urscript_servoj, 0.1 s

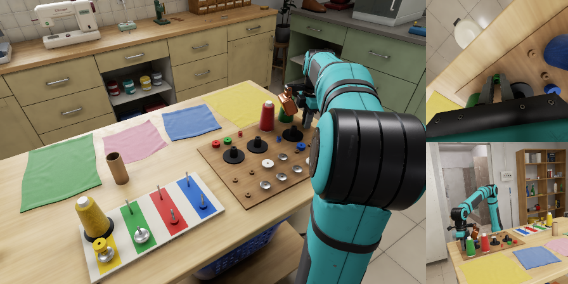R joints 59 5 99 0 75 -108, 394 -552 28, 0 0 -100, -75 66 0, 15. Camera 68 211 579, 58 -53 -63, -71 -71 -6
servoj([1.0275, 0.0925, 1.7311, -0.0006, 1.3169, -1.8810])
rq_move(221)

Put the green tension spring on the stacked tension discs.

servoj([1.0258, 0.0860, 1.7068, -0.0006, 1.3476, -1.8792])
rq_move(235)
